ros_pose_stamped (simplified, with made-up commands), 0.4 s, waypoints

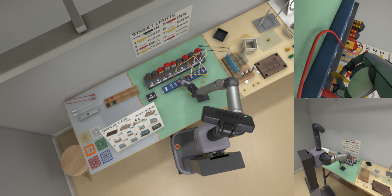R 563 4 48, 83 -20 -52, 34 92 19, 1, tips 14 29 91, 15 47 93, 5 38 52, -9 36 47. Base. Camera -15 272 1687, 28 3 -96, -20 -98 -9
pose: {position: {x: 0.5632, y: 0.0036, z: 0.0484}, orientation: {x: 0.200, y: 0.848, z: -0.003, w: 0.491}}
gripper: {position: 0.0010}
thumb: {thumb_x: 0.0139, thumb_y: 0.0288, thumb_z: 0.0913}
index: {index_x: 0.0153, index_y: 0.0466, index_z: 0.0927}
middle: {middle_x: 0.0055, middle_y: 0.0381, middle_z: 0.0524}
ring: {ring_x: -0.0087, ring_y: 0.0364, ring_z: 0.0471}
base: {forward: 0.0000, left: 0.0000, turn_left: 0.000}

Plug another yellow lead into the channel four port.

pose: {position: {x: 0.5613, y: 0.0067, z: 0.0355}, orientation: {x: 0.202, y: 0.850, z: 0.007, w: 0.487}}
gripper: {position: 0.0000}
thumb: {thumb_x: 0.0180, thumb_y: 0.0510, thumb_z: 0.0763}
index: {index_x: 0.0204, index_y: 0.0263, index_z: 0.0756}
middle: {middle_x: 0.0055, middle_y: 0.0382, middle_z: 0.0525}
